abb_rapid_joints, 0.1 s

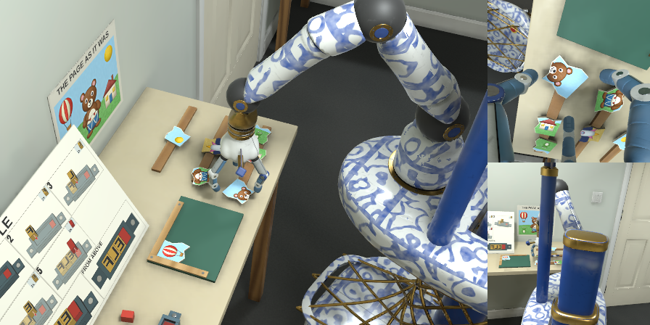R joints -55 31 -18 112 15 38 16, 388 277 51, 1 1 -100, 98 18 1, 92, tips 0 -54 147, 47 27 147, -47 27 146. Torso joints 503. Camera -217 1093 1164, 41 -56 -72, -78 -63 5
MoveAbsJ [-54.6,31.2,-17.9,112.3,15.4,38.1,16.4], vmax, fine, tool0;
g_MoveTo 91.6;
Set_thumb [0.0,-53.7,146.8];
Set_index [46.6,27.0,146.7];
Set_middle [-46.6,26.9,146.5];
Set_torso [502.8];

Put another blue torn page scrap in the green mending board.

MoveAbsJ [-54.4,31.7,-17.8,112.2,15.6,37.8,16.2], vmax, fine, tool0;
g_MoveTo 89.1;
Set_thumb [0.0,-52.7,146.8];
Set_index [45.6,26.0,146.7];
Set_middle [-46.4,26.6,146.5];
